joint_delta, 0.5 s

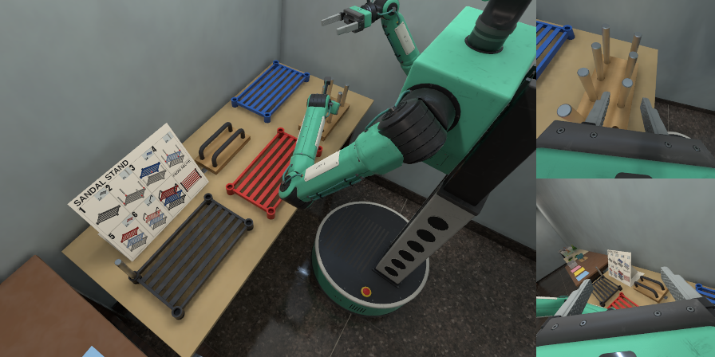R joints 19 28 -3 132 -103 64 -4, 517 -140 500, 50 86 -15, 82 -52 -24, 110. L joints 31 16 -65 102 -132 51 -16, 466 -148 165, 14 -76 -63, -98 -18 0, 50. Torso joints 719. Base. Camera 9 816 1074, 37 -44 -82, -77 -64 0

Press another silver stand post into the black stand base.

L503468488454492486487500
